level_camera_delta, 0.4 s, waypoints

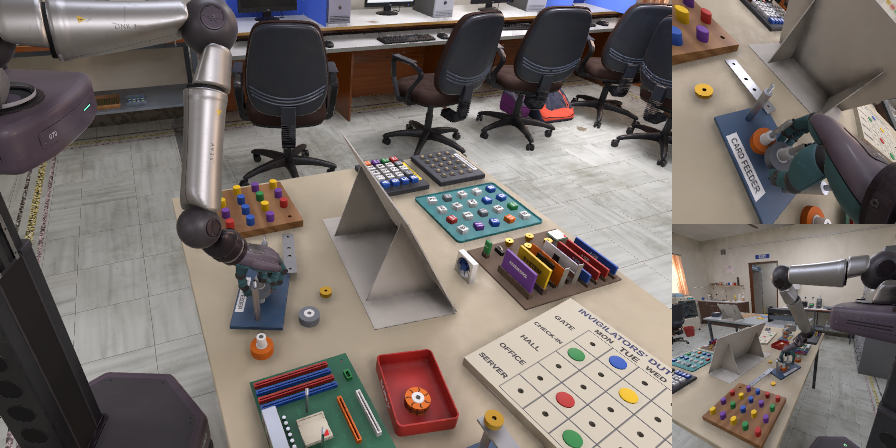R -137 694 754, -1 100 2, 85 0 53, 40, tips 16 18 125, 24 74 125, 7 73 125, -10 43 56, -22 42 50. Camera 749, 2 57 82, 100 -4 0

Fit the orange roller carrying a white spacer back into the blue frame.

R500466500500500500524t500489500i500513500m500514500r500498506l500498505
